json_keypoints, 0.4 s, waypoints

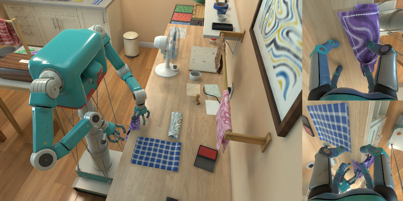R 322 -208 1007, 57 19 -80, -66 69 -30, 50, tips 0 -32 123, 31 0 123, 0 32 123, -32 0 123. L 381 20 923, -1 0 -100, -79 -62 0, 80, tips 0 47 123, 46 0 123, 0 -47 123, -47 0 123. Base. Camera 669 -909 2011, -16 71 -69, 98 22 -1
{"right": {"points": [254.3, -230.6, 1103.4, 345.0, -232.0, 1017.4, 299.3, -183.7, 996.7], "thumb": [0.0, -31.6, 123.1], "index": [31.3, 0.0, 123.2], "middle": [0.0, 31.5, 123.0], "ring": [-31.8, 0.0, 123.0]}, "left": {"points": [382.1, 19.9, 1043.1, 341.8, -10.7, 923.3, 420.8, 50.9, 922.9], "thumb": [0.0, 47.0, 123.3], "index": [46.4, 0.0, 123.3], "middle": [0.0, -46.6, 123.0], "ring": [-46.8, 0.0, 123.1]}, "base": [0.0, 0.0, 0.000]}

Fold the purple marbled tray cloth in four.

{"right": {"points": [254.8, -230.7, 1103.6, 345.3, -232.0, 1017.4, 299.5, -183.6, 996.8], "thumb": [0.0, -31.2, 123.1], "index": [30.8, 0.0, 123.1], "middle": [0.0, 31.0, 122.9], "ring": [-31.3, 0.0, 123.0]}, "left": {"points": [388.6, 21.1, 1041.7, 348.7, -9.8, 921.9, 427.6, 51.9, 921.6], "thumb": [0.0, 45.9, 123.3], "index": [46.8, 0.0, 123.3], "middle": [0.0, -46.2, 123.2], "ring": [-46.8, 0.0, 123.4]}}
